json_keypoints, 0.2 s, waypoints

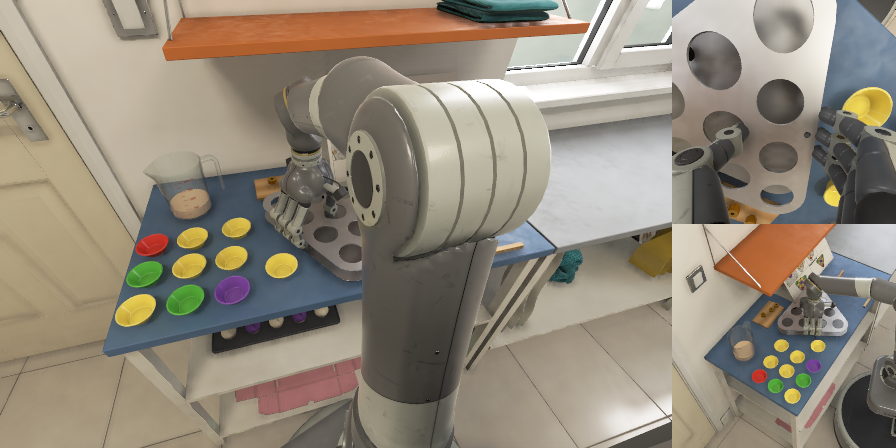R 502 -114 811, 1 -1 -100, -23 97 -1, 87, tips 0 -59 176, 30 52 178, 0 52 178, -30 52 178. Base. Head -31 42. Camera 12 113 1299, 63 -38 -67, -52 -86 0
{"arm": {"points": [501.1, -113.3, 931.3, 514.9, -166.3, 811.8, 489.9, -61.9, 810.9], "thumb": [0.0, -58.9, 175.8], "index": [30.3, 51.8, 177.7], "middle": [0.0, 51.8, 177.8], "ring": [-30.3, 51.9, 177.9]}, "base": [0.0, 0.0, 0.000], "head": [-0.542, 0.737]}

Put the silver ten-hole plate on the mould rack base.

{"arm": {"points": [500.5, -112.3, 927.2, 513.3, -159.1, 808.1, 491.7, -69.2, 806.4], "thumb": [0.0, -37.2, 174.6], "index": [30.3, 40.6, 176.9], "middle": [0.0, 39.6, 177.0], "ring": [-30.3, 39.7, 177.1]}, "head": [-0.540, 0.737]}
